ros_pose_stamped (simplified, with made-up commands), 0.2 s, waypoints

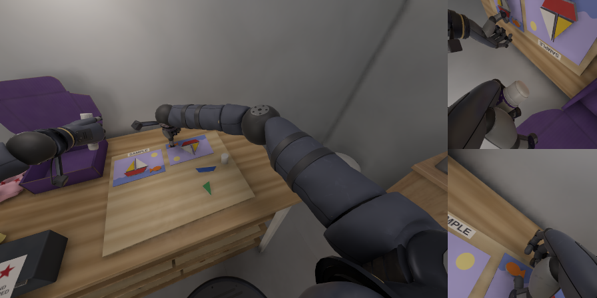R 718 26 40, 0 0 -100, 100 4 0, 25, tips 17 19 107, 16 75 108, 6 43 74, -10 41 65, -22 40 58. L 697 276 176, 86 40 -32, -32 91 28, 9, tips 15 -12 124, 19 -37 68, 5 -35 67, -9 -32 62, -28 -85 109. Base. Camera 128 -26 534, 67 -22 -71, -32 -95 0
right_pose: {position: {x: 0.7184, y: 0.0256, z: 0.0401}, orientation: {x: -0.693, y: -0.721, z: -0.002, w: 0.001}}
right_gripper: {position: 0.0251}
right_thumb: {thumb_x: 0.0165, thumb_y: 0.0188, thumb_z: 0.1068}
right_index: {index_x: 0.0163, index_y: 0.0746, index_z: 0.1075}
right_middle: {middle_x: 0.0064, middle_y: 0.0434, middle_z: 0.0736}
right_ring: {ring_x: -0.0099, ring_y: 0.0410, ring_z: 0.0646}
right_little: {little_x: -0.0219, little_y: 0.0402, little_z: 0.0583}
left_pose: {position: {x: 0.6974, y: 0.2761, z: 0.1760}, orientation: {x: -0.055, y: 0.809, z: 0.210, w: 0.546}}
left_gripper: {position: 0.0091}
left_thumb: {thumb_x: 0.0153, thumb_y: -0.0118, thumb_z: 0.1242}
left_index: {index_x: 0.0194, index_y: -0.0367, index_z: 0.0685}
left_middle: {middle_x: 0.0053, middle_y: -0.0352, middle_z: 0.0674}
left_ring: {ring_x: -0.0093, ring_y: -0.0323, ring_z: 0.0622}
left_little: {little_x: -0.0276, little_y: -0.0846, little_z: 0.1093}
base: {forward: 0.0000, left: 0.0000, turn_left: 0.000}

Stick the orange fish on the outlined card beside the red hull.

right_pose: {position: {x: 0.7183, y: 0.0248, z: 0.0439}, orientation: {x: -0.693, y: -0.721, z: -0.002, w: 0.001}}
right_gripper: {position: 0.0249}
right_index: {index_x: 0.0169, index_y: 0.0748, index_z: 0.1079}
right_middle: {middle_x: 0.0064, middle_y: 0.0435, middle_z: 0.0733}
right_ring: {ring_x: -0.0099, ring_y: 0.0400, ring_z: 0.0656}
right_little: {little_x: -0.0209, little_y: 0.0392, little_z: 0.0593}
left_pose: {position: {x: 0.6976, y: 0.2762, z: 0.1807}, orientation: {x: -0.055, y: 0.809, z: 0.210, w: 0.546}}
left_gripper: {position: 0.0122}
left_thumb: {thumb_x: 0.0153, thumb_y: -0.0121, thumb_z: 0.1242}
left_index: {index_x: 0.0198, index_y: -0.0397, index_z: 0.0644}
left_middle: {middle_x: 0.0054, middle_y: -0.0388, middle_z: 0.0625}
left_ring: {ring_x: -0.0093, ring_y: -0.0358, ring_z: 0.0575}
left_little: {little_x: -0.0276, little_y: -0.0854, little_z: 0.1093}
